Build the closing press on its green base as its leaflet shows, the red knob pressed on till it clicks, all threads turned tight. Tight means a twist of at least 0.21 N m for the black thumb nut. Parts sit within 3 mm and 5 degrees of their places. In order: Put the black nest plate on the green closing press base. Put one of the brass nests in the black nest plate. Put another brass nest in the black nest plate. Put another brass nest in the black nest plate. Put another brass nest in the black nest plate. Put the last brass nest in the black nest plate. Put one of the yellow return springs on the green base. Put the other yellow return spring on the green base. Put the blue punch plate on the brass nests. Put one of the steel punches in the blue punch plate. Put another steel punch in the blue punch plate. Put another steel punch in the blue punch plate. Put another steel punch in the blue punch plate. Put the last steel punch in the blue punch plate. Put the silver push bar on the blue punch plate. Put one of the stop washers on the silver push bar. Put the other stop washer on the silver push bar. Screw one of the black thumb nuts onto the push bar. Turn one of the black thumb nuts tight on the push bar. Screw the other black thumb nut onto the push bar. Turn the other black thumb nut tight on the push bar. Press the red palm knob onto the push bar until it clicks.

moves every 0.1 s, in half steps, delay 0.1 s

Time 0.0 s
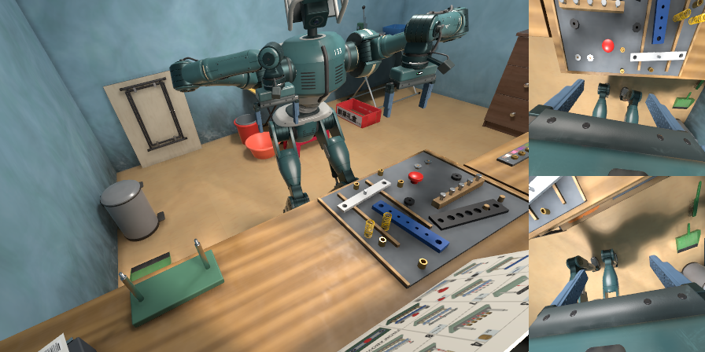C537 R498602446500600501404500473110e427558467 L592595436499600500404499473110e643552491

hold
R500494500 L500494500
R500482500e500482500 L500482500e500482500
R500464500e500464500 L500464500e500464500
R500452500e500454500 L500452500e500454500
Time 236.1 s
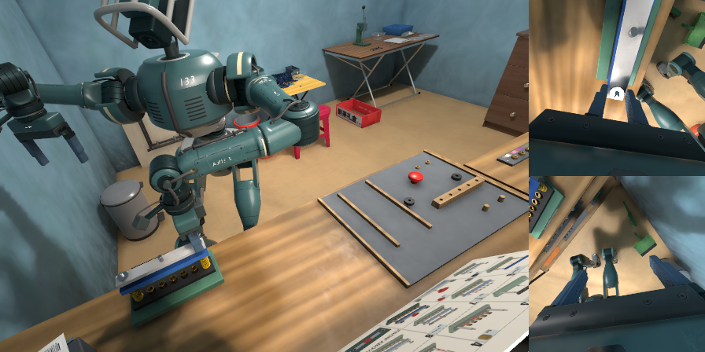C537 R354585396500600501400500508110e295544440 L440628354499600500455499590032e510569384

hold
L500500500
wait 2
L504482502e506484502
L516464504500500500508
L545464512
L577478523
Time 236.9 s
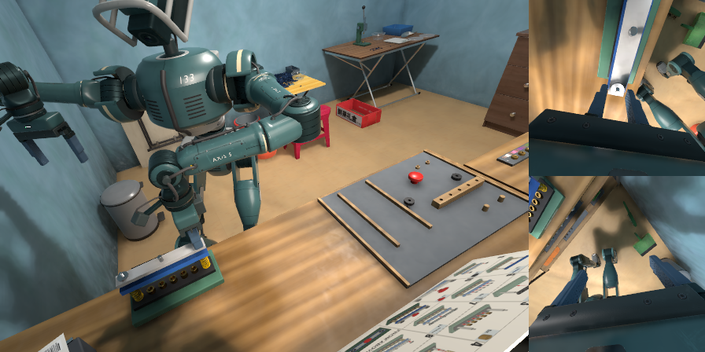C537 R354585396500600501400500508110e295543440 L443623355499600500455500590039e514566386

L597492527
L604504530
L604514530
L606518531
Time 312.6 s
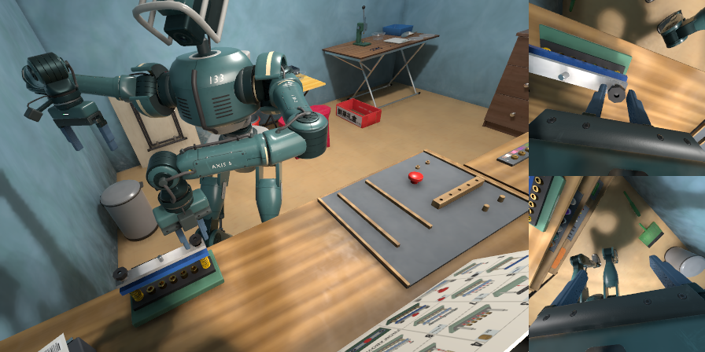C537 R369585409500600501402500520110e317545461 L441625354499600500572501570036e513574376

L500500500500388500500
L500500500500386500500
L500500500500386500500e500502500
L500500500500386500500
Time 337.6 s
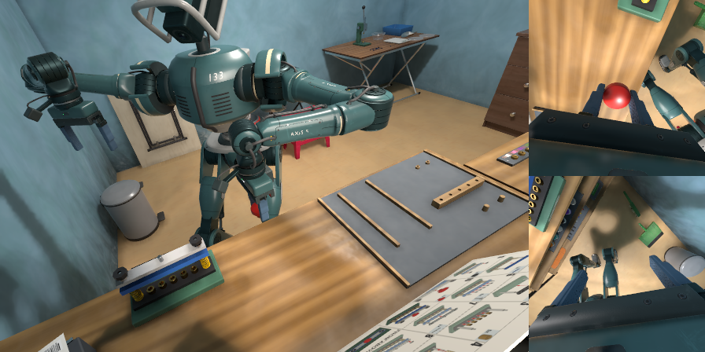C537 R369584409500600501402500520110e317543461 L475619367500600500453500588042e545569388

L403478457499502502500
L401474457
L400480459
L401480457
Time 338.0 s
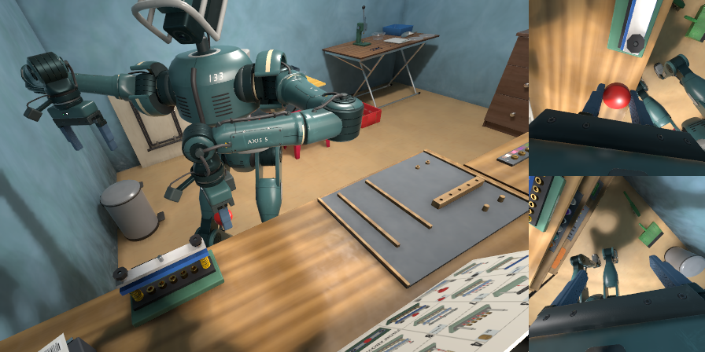C537 R369585409500600501402500520110e317544461 L452614357499600501453499588042e524567379

L401478457497502501500
L401480457e392480488
L403484457e391480496
L411494459
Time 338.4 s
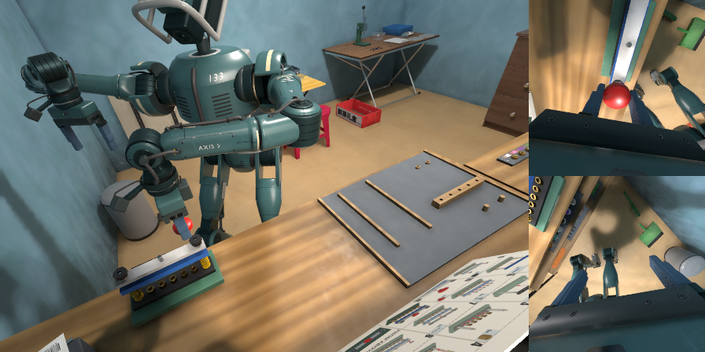C537 R369585409500600501402500520110e317545460 L430610349499600501454499589042e501564376

L420504462499502502500
L438526472
L458538480
L479538487
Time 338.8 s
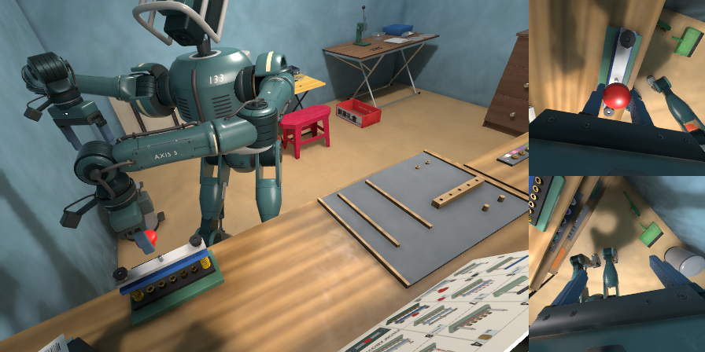C537 R369585409500600501402500520110e317545460 L416614343499600501455499589042e484565378

L494532493
L501518498
hold
hold
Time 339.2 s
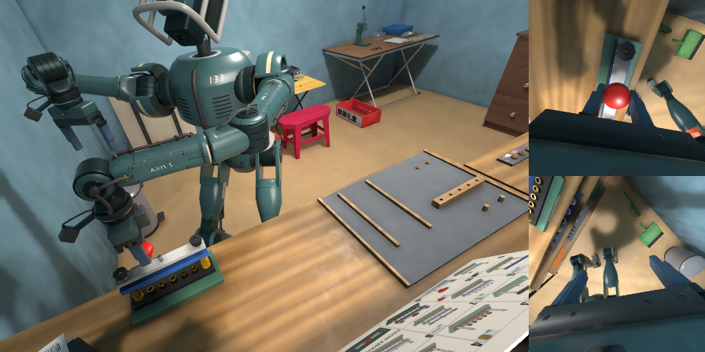C537 R369585409500600501402500520110e317545460 L416618342498600500455499589042e483568378

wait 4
L502500501
L506502502
L509504504
L511504505
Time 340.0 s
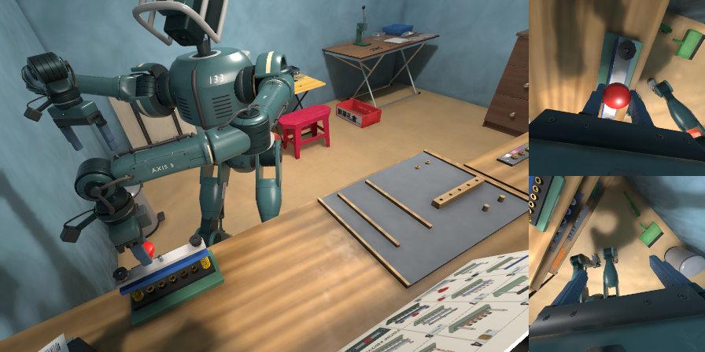C537 R369585409500600501402500520110e317545460 L416619342498600500455499589042e484568377

L510504506501502498500
L508504506
L508506506
L509506504
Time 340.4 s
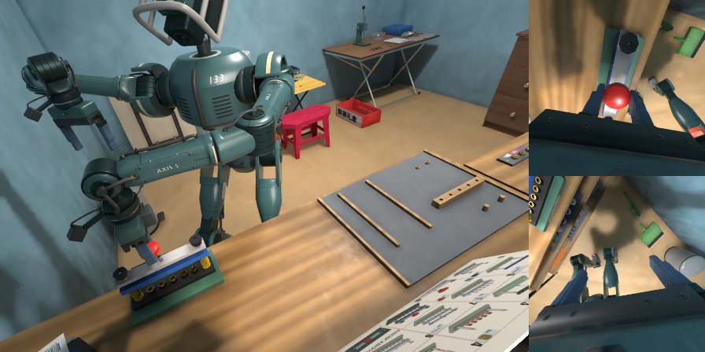C537 R369585409500600501402500520110e317545460 L419620344499600501455499590042e487569377

L509506504
L508506506
L506508502
L502510501
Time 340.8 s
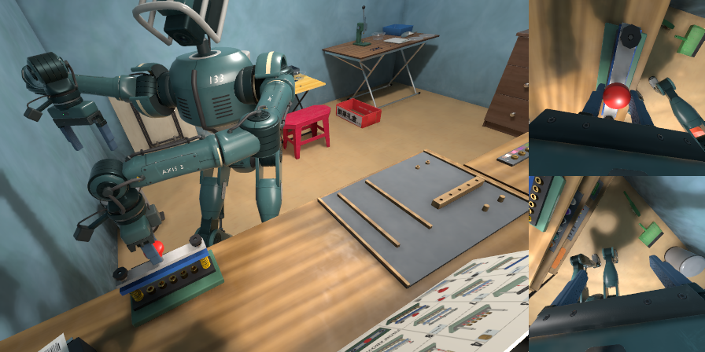C537 R369585409500600501402500520110e317545460 L420621345499600501455499590042e489570376

L500510500
L500510500
L500510500
L500512500
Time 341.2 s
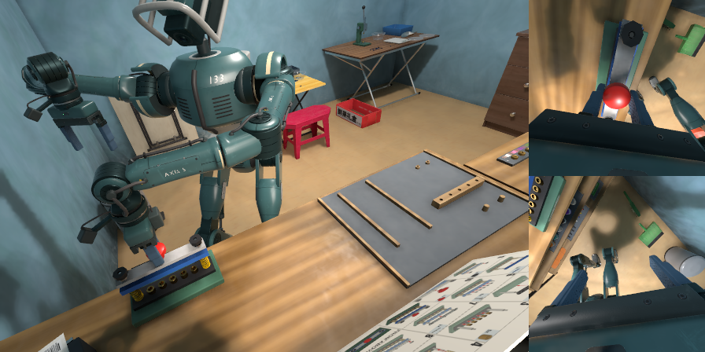C537 R369585409500600501402500520110e317545460 L420623345499600501455499590042e489571376

L500512500
L500510500
hold
hold
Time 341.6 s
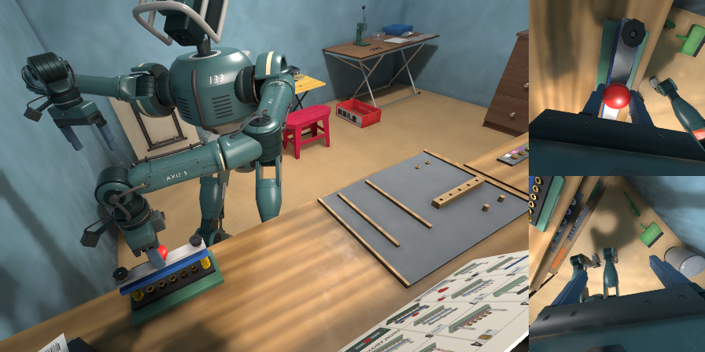C537 R369585409500600501402500520110e317545460 L420625345499600501455499589042e489572376

L500510500
L500516500
L500522500
L500528500
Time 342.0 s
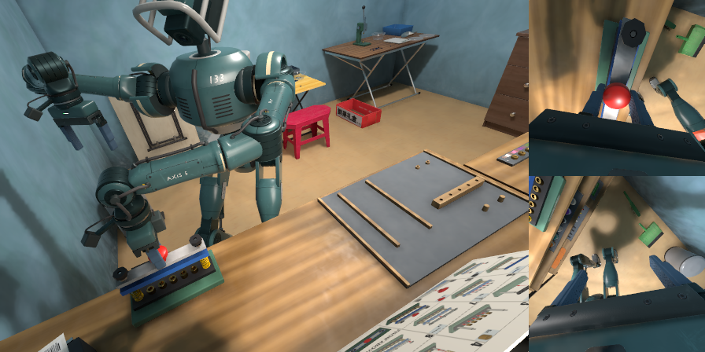C537 R369585410500600501402500520110e317545460 L420626344499600500455499589042e489572376

L500528500
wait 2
L500516500
L500506500
L500498500
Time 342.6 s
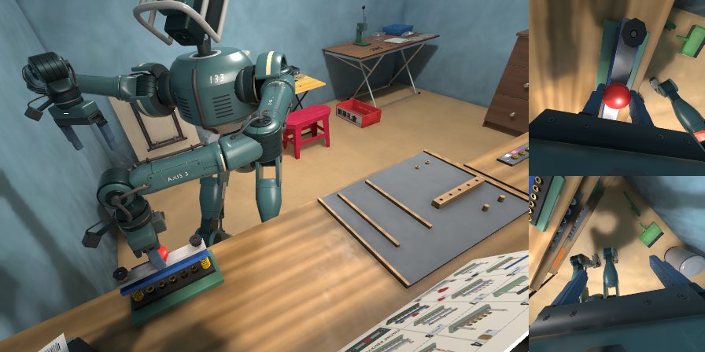C537 R369585409500600501402500520110e317545460 L420626344499600500455499589042e489572376

L500492500
L500492500
hold
hold
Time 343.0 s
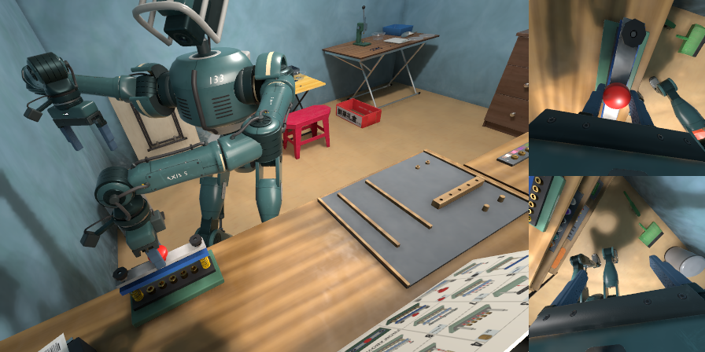C537 R369585409500600501402500520110e317545460 L421625344499600501455499590042e489572376

L500502500
L500506500500500500518
hold
hold
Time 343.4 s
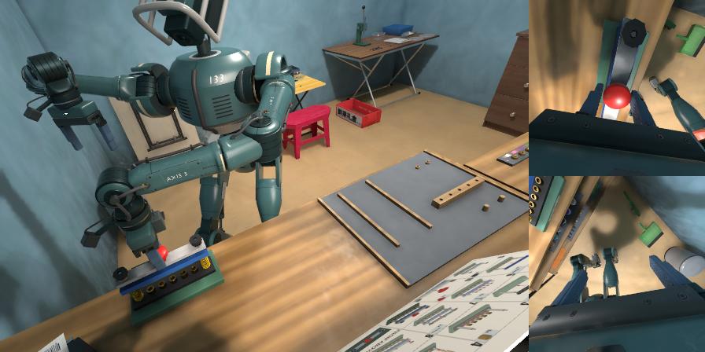C537 R369585409500600501402500520110e317545460 L420626344499600501455499590056e489572376

L499502502
L499498502
L500480500
L500456500500500500515
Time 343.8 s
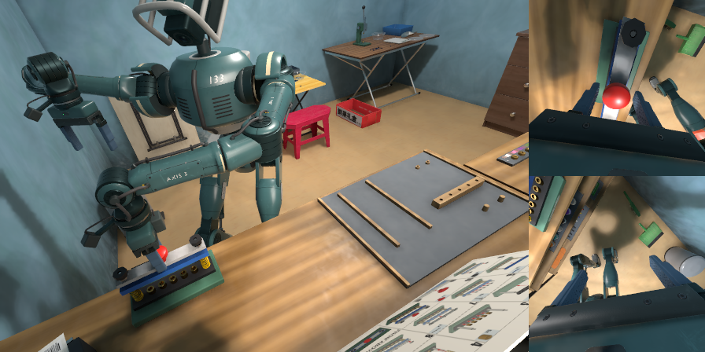C537 R369585409500600501402500520110e317545460 L420624345499600501455499590060e489572376

L502430505e505458498
Re500500500 L509412515e513450499
L527412535e538454496
L543430557
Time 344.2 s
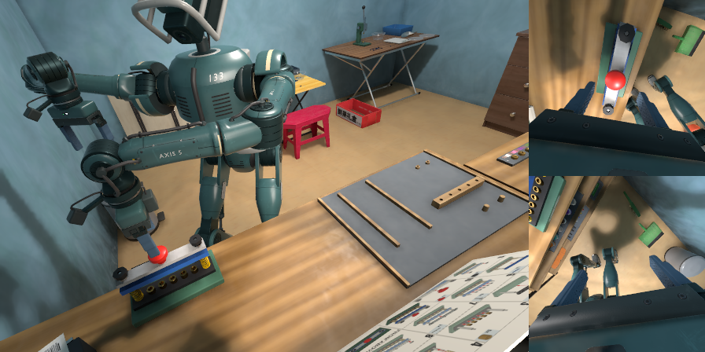C537 R369585409500600501402500521110e317545461 L424606350499600500456499590075e493563376

L552444567
L553462570
L547474563
L539480553
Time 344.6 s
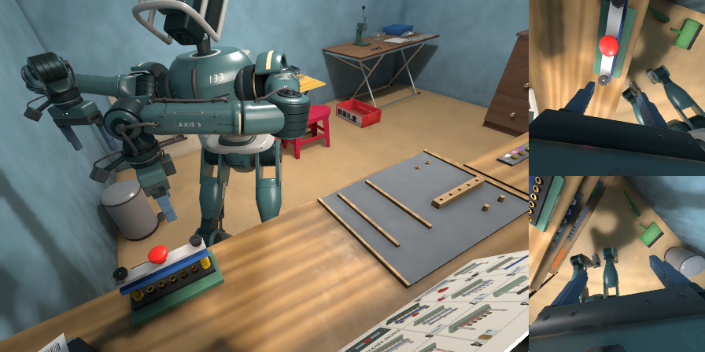C537 R369585409500600501402500520110e317545461 L434598362499600500456500590075e507560376

L529484540
L521490528
R500500500 L512496514e514492504
hold
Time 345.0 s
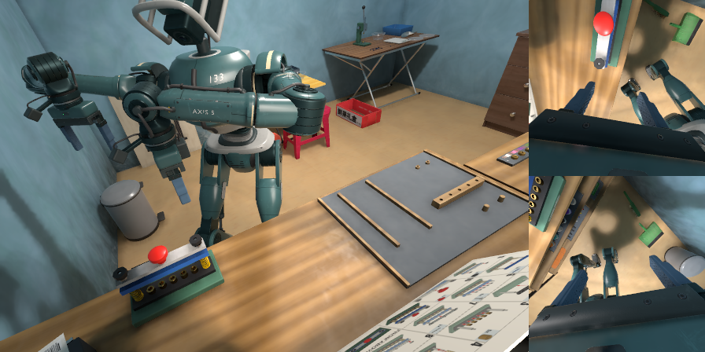C537 R369585409500600501402500520110e317545460 L438596369499600500456500590075e512558377

L500500500
hold
hold
hold
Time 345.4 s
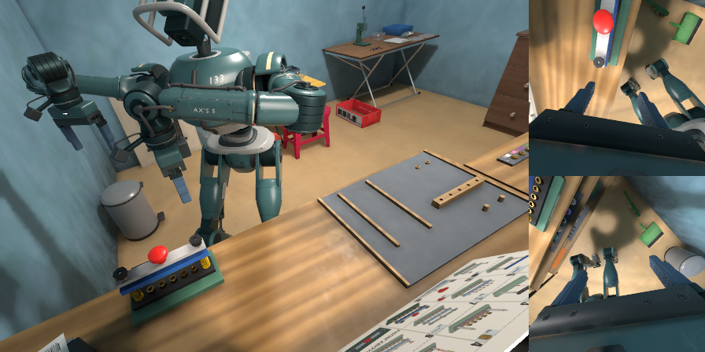C537 R369585409500600501402500520110e317545460 L438596369499600500456499590075e512558377

hold
hold
hold
hold
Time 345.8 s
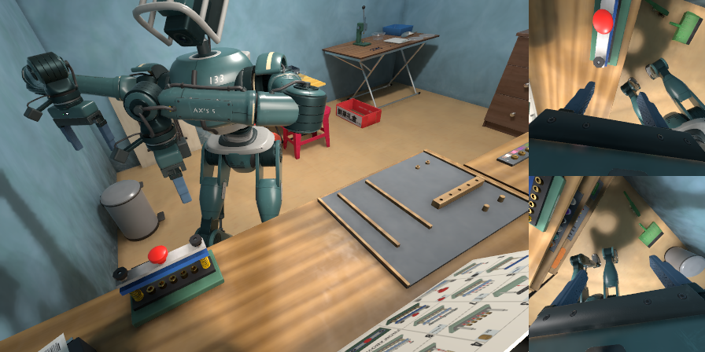C537 R369585409500600501402500520110e317545460 L438596369499600500456499590075e512558377

hold
hold
hold
hold
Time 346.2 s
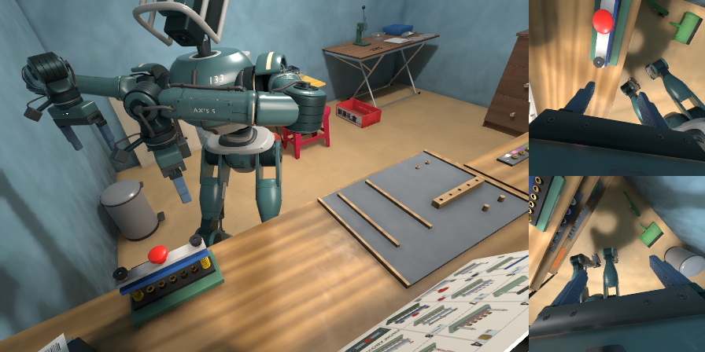C537 R369585409500600501402500520110e317545460 L438596369499600500456499590075e512558377

done
